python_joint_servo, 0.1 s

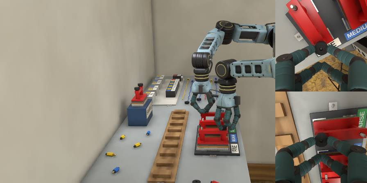R joints 100 -11 -111 69 -71 72 81, 436 118 101, 0 0 -100, -99 10 0, 18, tips 18 -17 129, 19 18 130, -19 5 126, -19 -5 126. L joints 43 91 -53 133 -97 83 -80, 339 330 102, 1 1 -100, -55 -84 -1, 18, tips 19 17 130, 19 -17 131, -19 -4 127, -19 6 127. Torso joints 740. Base. Camera 393 1740 596, 19 -95 -24, -98 -18 -6
right.servo_j([1.751, -0.184, -1.942, 1.207, -1.248, 1.264, 1.411])
right.gripper.move(0.018)
right.move_thumb(0.018, -0.017, 0.129)
right.move_index(0.019, 0.018, 0.130)
right.move_middle(-0.019, 0.005, 0.126)
right.move_ring(-0.019, -0.005, 0.126)
left.servo_j([0.754, 1.584, -0.922, 2.323, -1.691, 1.443, -1.402])
left.gripper.move(0.018)
left.move_thumb(0.019, 0.017, 0.130)
left.move_index(0.019, -0.017, 0.131)
left.move_middle(-0.019, -0.004, 0.127)
left.move_ring(-0.019, 0.006, 0.127)
torso.move(0.740)
base.move(0.000, 0.000, 0.000)

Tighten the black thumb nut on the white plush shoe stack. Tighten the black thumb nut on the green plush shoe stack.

right.servo_j([1.770, -0.192, -1.975, 1.183, -1.213, 1.246, 1.851])
right.gripper.move(0.003)
right.move_thumb(0.018, 0.010, 0.116)
right.move_index(0.019, -0.022, 0.104)
right.move_middle(-0.019, -0.021, 0.108)
right.move_ring(-0.019, 0.020, 0.108)
left.servo_j([0.751, 1.580, -0.917, 2.309, -1.688, 1.443, -1.588])
left.gripper.move(0.004)
left.move_thumb(0.019, -0.009, 0.116)
left.move_index(0.019, 0.023, 0.104)
left.move_middle(-0.019, 0.024, 0.105)
left.move_ring(-0.019, -0.022, 0.106)
